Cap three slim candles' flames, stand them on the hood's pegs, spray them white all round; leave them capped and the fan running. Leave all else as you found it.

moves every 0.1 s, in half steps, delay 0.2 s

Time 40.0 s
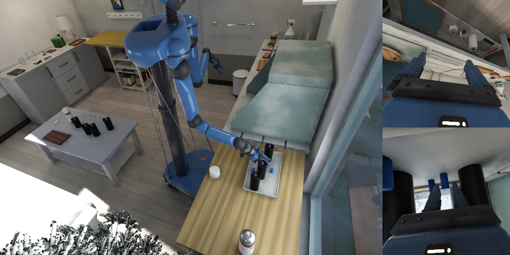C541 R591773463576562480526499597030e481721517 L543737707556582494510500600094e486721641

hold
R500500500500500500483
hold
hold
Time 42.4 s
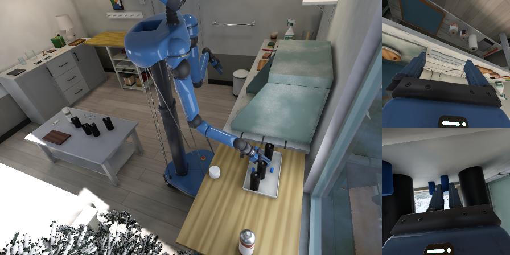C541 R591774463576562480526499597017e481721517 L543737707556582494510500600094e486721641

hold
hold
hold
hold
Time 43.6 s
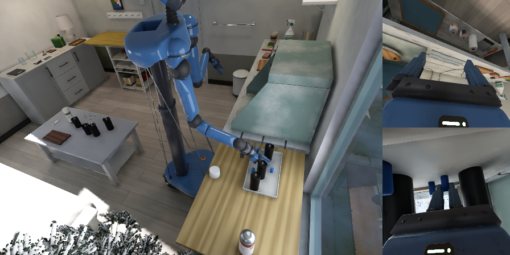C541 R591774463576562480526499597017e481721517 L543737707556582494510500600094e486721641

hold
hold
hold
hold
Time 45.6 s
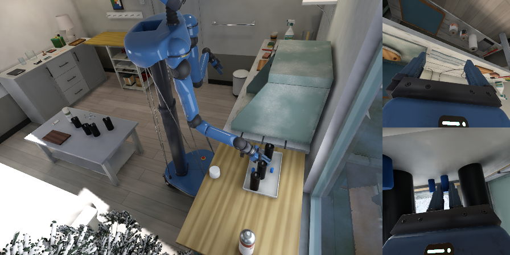C541 R591770463575562479527499596017e480721518 L543737707556582494510500600094e486721641

R488434488500530500500
R491434493500532500500
R496434501500534500500
R502432510500534500500
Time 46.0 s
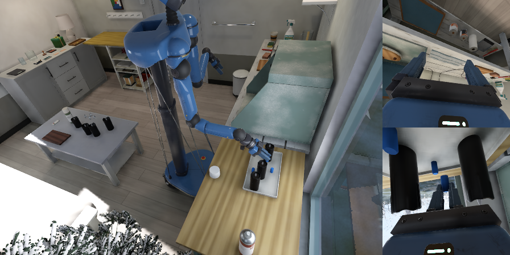C541 R589755461570562466544499590017e478721520 L543737707556582494510500600094e486721641

R509430517500534500500
R515434528500534500500
R516446538500534500500
R520464545500534498500
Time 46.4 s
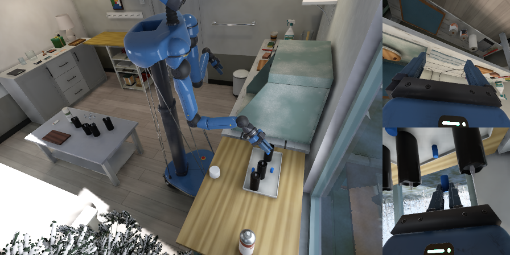C541 R590739463559562449566500576017e483721520 L543737707556582494510500600094e486721641

R522482547500530498500
R518496538500520500500
R510504527500512502500
R504506512500506500500
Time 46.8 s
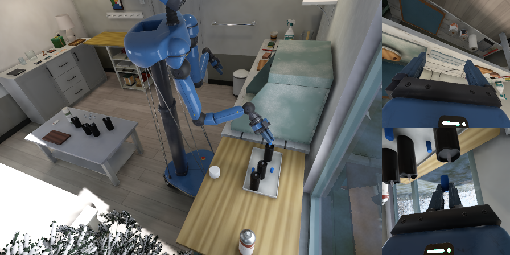C541 R594733473546561436581499558017e492719521 L543737707556583494510500600094e486721641

hold
R500500500
R500498500
hold
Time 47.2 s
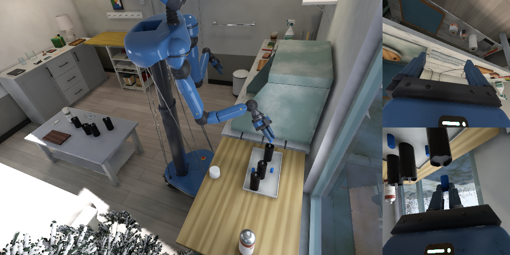C541 R595734476543562434584500555017e493719522 L543737707556582494510500600094e486721641

hold
hold
hold
hold
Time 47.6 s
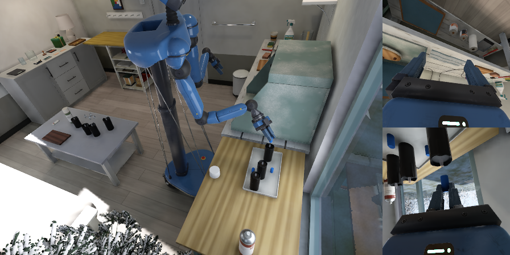C541 R595733476543562434584500555017e493719522 L543737707556582494510500600094e486721641

hold
hold
hold
hold
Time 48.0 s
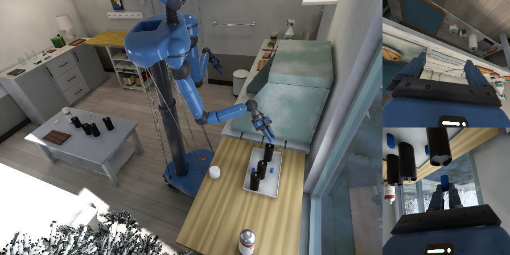C541 R595733476543562434584499555017e493719522 L543737707556582494510500600094e486721641

hold
hold
hold
hold
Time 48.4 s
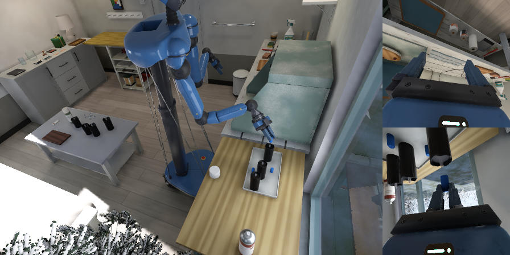C541 R595733476543562434584500555017e493719522 L543737707556582494510500600094e486721641

hold
hold
hold
hold
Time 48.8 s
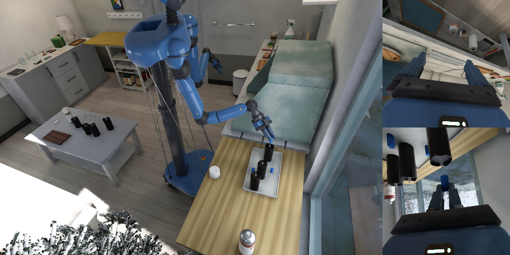C541 R595733476543562434584500555017e493719522 L543737707556582494510500600094e486721641

hold
hold
hold
hold
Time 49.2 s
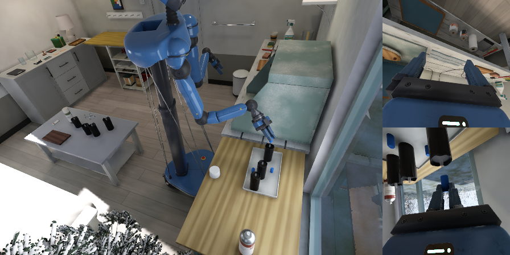C541 R595733476543562434584500555017e493719522 L543737707556582494510500600094e486721641

hold
hold
hold
hold
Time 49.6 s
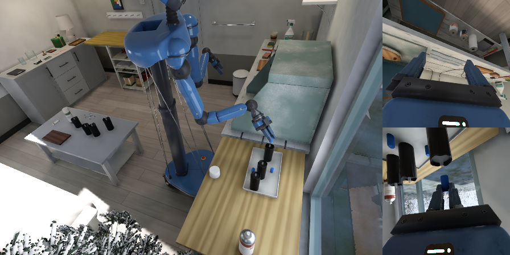C541 R595733476543562434584500555017e493719522 L543737707556582494510500600094e486721641

hold
hold
hold
hold
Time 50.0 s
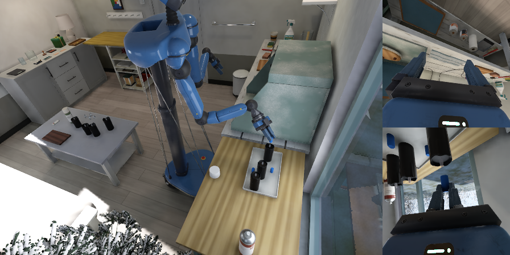C541 R595733476543562434584500555017e493719522 L543737707556582494510500600094e486721641

hold
hold
hold
hold
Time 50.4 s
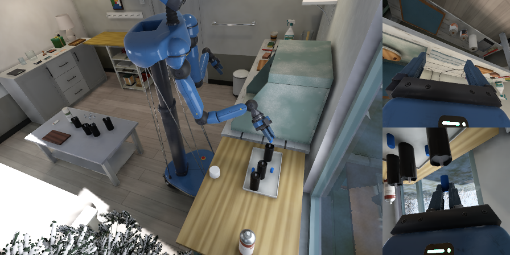C541 R595733476543562434584500555017e493719522 L543737707556582494510500600094e486721641

hold
hold
hold
hold
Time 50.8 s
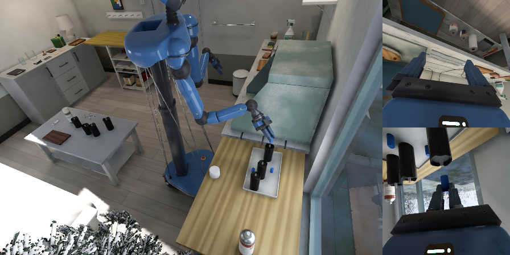C541 R595733476543562434584500555017e493719522 L543737707556582494510500600094e486721641

hold
hold
hold
hold
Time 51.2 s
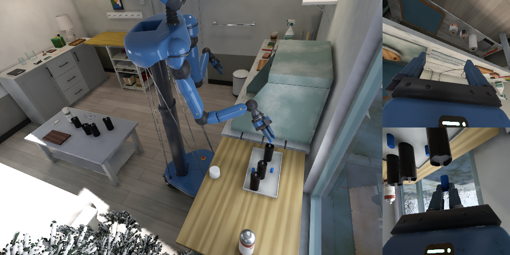C541 R595733476543562434584500555017e493719522 L543737707556582494510500600094e486721641

hold
hold
hold
hold
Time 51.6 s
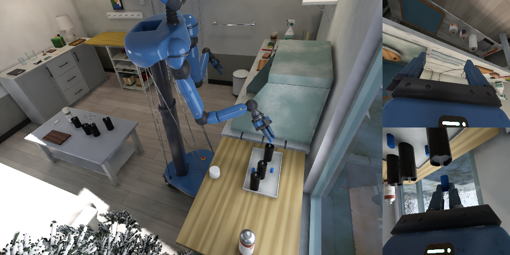C541 R595733476543562434584500555017e493719522 L543737707556582494510500600094e486721641

hold
hold
hold
hold
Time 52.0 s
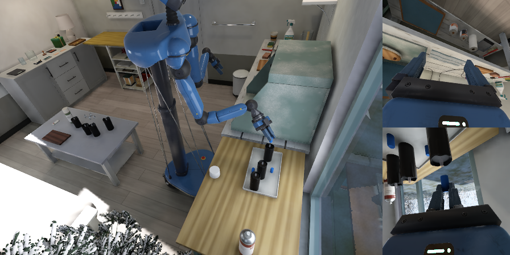C541 R595733476543562434584500555017e493719522 L543737707556582494510500600094e486721641

R490498502
R476496504
R455496509
R437496512500502502500
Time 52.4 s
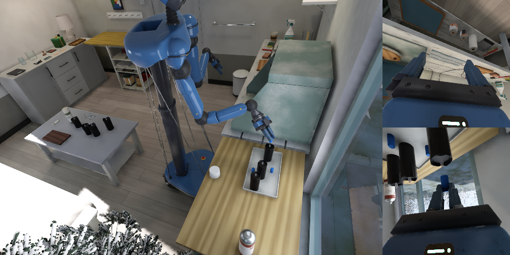C541 R593733476544562434584499555017e491720522 L543737707556583494510500600094e486721641

R427500514
R431502513500500500500
R449504510
R471504507
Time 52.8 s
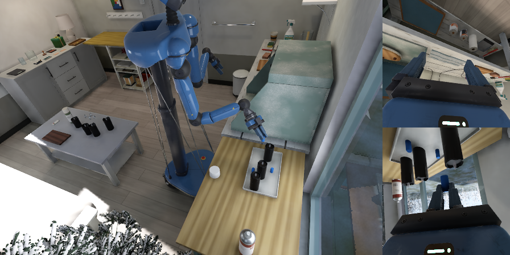C541 R580733479543562434584500554017e477721523 L543737707556582494510500600094e486721641

R488502504500500502500
hold
hold
hold
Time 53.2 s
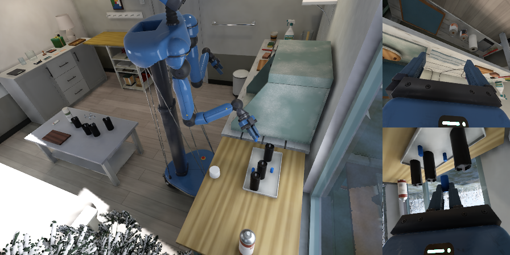C541 R574733480543562435584500555017e473722524 L543737707556582494510500600094e486721641

hold
hold
hold
hold
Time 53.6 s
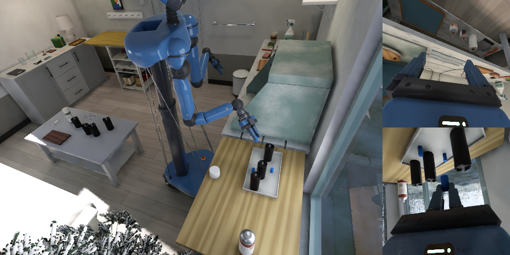C541 R574733480543562435584500555017e473722524 L543737707556582494510500600094e486721641

hold
hold
hold
hold
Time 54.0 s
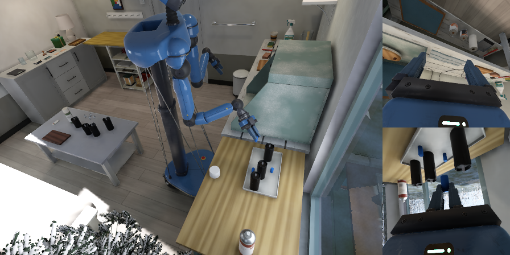C541 R574733480543562435584500555017e473722524 L543737707556582494510500600094e486721641

hold
hold
hold
hold
